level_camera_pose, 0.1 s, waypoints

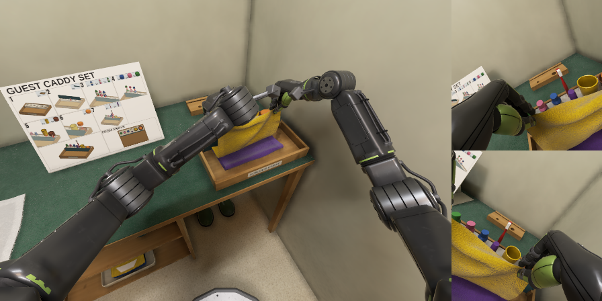R 164 416 567, -24 95 19, -43 -28 86, 1, tips 15 35 125, 20 51 126, 4 51 126, -13 46 122, -28 49 109. L -7 402 491, 0 96 29, 44 26 -86, 1, tips 16 -38 126, 22 -54 127, 4 -53 126, -13 -47 122, -27 -49 109. Base. Head 0 48. Camera 600, 0 75 67, 100 0 0
R541604392476595519457472586001t500500500i500500500m500500500r500500500l500500500 L498601373500596529544526414001t500500500i500500500m500500500r500500500l500500500 B500500500 E500500

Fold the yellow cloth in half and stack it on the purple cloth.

R539596395475595521457470585000t502524491i499486494m500492496 L497592377502597526545522413000t502474490i498516494m500507496r500499500 E503499
